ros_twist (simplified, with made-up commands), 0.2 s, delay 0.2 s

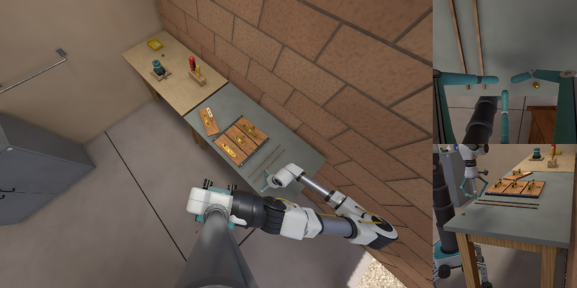R 212 -322 42, 0 0 -100, -91 -42 0, 28, tips 0 -21 168, 18 10 167, -17 10 167. Base. Camera 30 0 1125, 35 8 -93, 21 -98 -1

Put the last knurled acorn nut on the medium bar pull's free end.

twist: {linear: {x: -0.084, y: -0.060, z: -0.051}, angular: {x: -0.01, y: 0.01, z: 0.57}}
gripper: {position: 0.028}
thumb: {thumb_x: 0.000, thumb_y: 0.000, thumb_z: 0.000}
index: {index_x: 0.000, index_y: 0.000, index_z: 0.000}
middle: {middle_x: 0.000, middle_y: 0.000, middle_z: 0.000}
cmd_vel: {linear: {x: 0.000, y: 0.000}, angular: {z: 0.00}}
